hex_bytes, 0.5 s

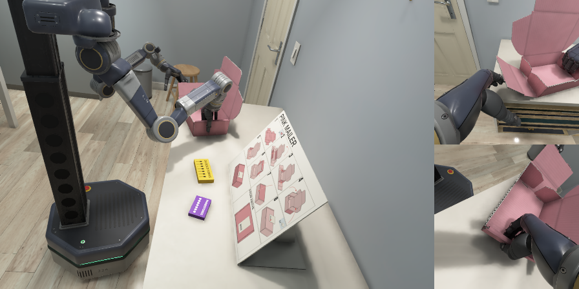R 49 627 1027, 12 94 -31, -33 33 88, 5, tips 16 35 123, 20 54 123, 5 56 124, -12 54 121, -28 56 109. L -130 590 1335, 25 77 -59, -94 4 -35, 94, tips 15 9 124, 21 -99 126, 4 -102 125, -13 -104 121, -28 -102 104. Base. Camera 660, 8 56 82, 99 -15 0

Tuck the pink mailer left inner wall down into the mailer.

800800800800800800FEC800800800800800800800800800800800800800800800ACD78096196E36C6490008008008007FD7EB7FC800800800800800800800800800800800800
